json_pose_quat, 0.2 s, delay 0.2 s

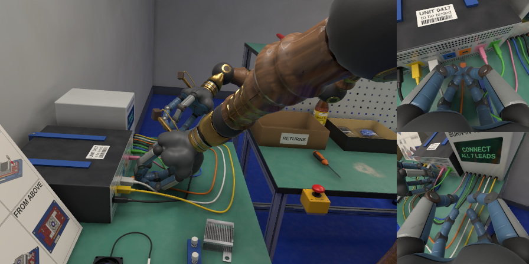R 672 -433 59, 63 54 -56, -18 -59 -78, 36, tips 0 -28 179, 28 0 179, 0 27 179, -27 0 179. L 760 -203 21, 66 -27 -70, 19 -84 51, 5, tips 0 12 178, 13 1 178, 1 -12 178, -13 1 178. Camera 745 492 454, -15 -91 -39, -99 13 8
{"right": {"position": [0.672, -0.433, 0.059], "rotation": [0.389, -0.853, 0.228, -0.263], "gripper": 0.036, "thumb": [0.000, -0.028, 0.179], "index": [0.028, 0.000, 0.179], "middle": [0.000, 0.027, 0.179], "ring": [-0.027, 0.000, 0.179]}, "left": {"position": [0.760, -0.203, 0.021], "rotation": [0.215, 0.903, 0.182, 0.325], "gripper": 0.005, "thumb": [0.000, 0.012, 0.178], "index": [0.013, 0.001, 0.178], "middle": [0.001, -0.012, 0.178], "ring": [-0.013, 0.001, 0.178]}}

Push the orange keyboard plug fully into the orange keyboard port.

{"right": {"position": [0.672, -0.433, 0.060], "middle": [0.000, 0.028, 0.179], "ring": [-0.028, 0.000, 0.179]}, "left": {"position": [0.760, -0.203, 0.025], "gripper": 0.000, "thumb": [0.000, 0.010, 0.177], "index": [0.010, 0.000, 0.176], "middle": [0.000, -0.009, 0.176], "ring": [-0.010, 0.000, 0.176]}}
